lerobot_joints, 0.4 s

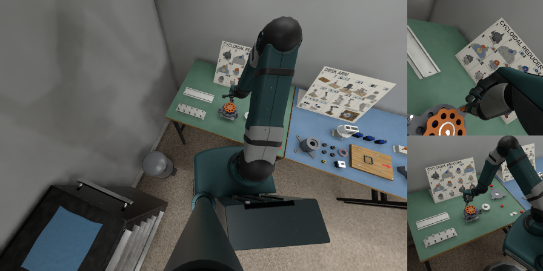R joints 9 46 120 -23 0, 563 -60 152, 0 0 -100, 99 -15 0, 0, tips 16 40 124, 24 56 125, 7 56 125. Torso joints 801. Base. Camera -4 169 926, 36 -2 -93, -7 -100 0
{"j1.pos": 8.5, "j2.pos": 45.7, "j3.pos": 120.2, "j4.pos": -23.0, "j5.pos": 0.0, "grip.pos": 0, "thumb_x.pos": 15.7, "thumb_y.pos": 40.4, "thumb_z.pos": 124.4, "index_x.pos": 24.0, "index_y.pos": 55.8, "index_z.pos": 125.2, "middle_x.pos": 6.8, "middle_y.pos": 55.7, "middle_z.pos": 125.3, "t1.pos": 801.0, "forward.pos": 0.0, "left.pos": 0.0, "turn_left.pos": 0.0}

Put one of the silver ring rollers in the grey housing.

{"j1.pos": 8.7, "j2.pos": 47.9, "j3.pos": 120.4, "j4.pos": -27.5, "j5.pos": 0.4, "grip.pos": 0, "thumb_x.pos": 16.3, "thumb_y.pos": 48.3, "thumb_z.pos": 121.5, "index_x.pos": 22.8, "index_y.pos": 51.1, "index_z.pos": 123.5, "middle_x.pos": 6.5, "middle_y.pos": 50.9, "middle_z.pos": 123.2, "t1.pos": 801.0, "forward.pos": 0.0, "left.pos": 0.0, "turn_left.pos": 0.0}
